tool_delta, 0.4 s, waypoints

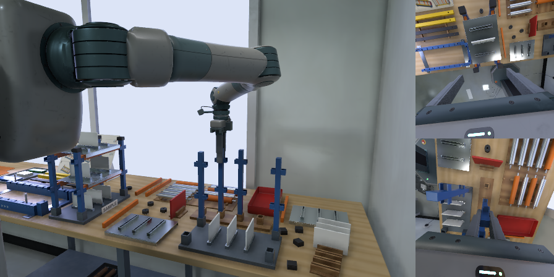R 53 277 1126, 0 100 0, 37 0 93, 22. L -595 32 1161, 0 100 0, 94 0 -35, 128. Base. Camera 1342, 0 17 99, 100 0 0

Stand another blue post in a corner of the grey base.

R509496427500500500478 L500500500500500500500 B500500500
